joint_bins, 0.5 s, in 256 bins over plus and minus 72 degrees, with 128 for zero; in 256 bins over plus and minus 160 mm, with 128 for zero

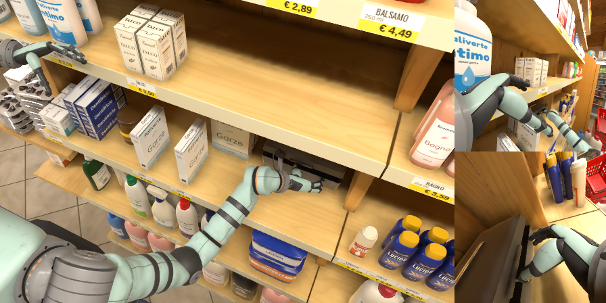R joints 31 16 22 76 -9 -65 139, 617 -507 60, 91 -7 -41, -19 -95 -25, 70, tips 11 -2 104, 18 81 105, 3 80 105. L joints 60 63 -21 126 -96 46 -130, 363 41 425, -20 -87 -45, -83 39 -40, 81, tips 13 10 103, 18 -89 104, 3 -89 105. Torso joints 373. Camera -47 -558 948, 56 27 -79, 44 -90 0

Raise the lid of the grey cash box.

127 132 113 124 98 129 134 223 128 131 129 127 127 128 128 127 128 128 128 128 128 128 128 128 255 128 128 128 128 128 128 128 128 128 129
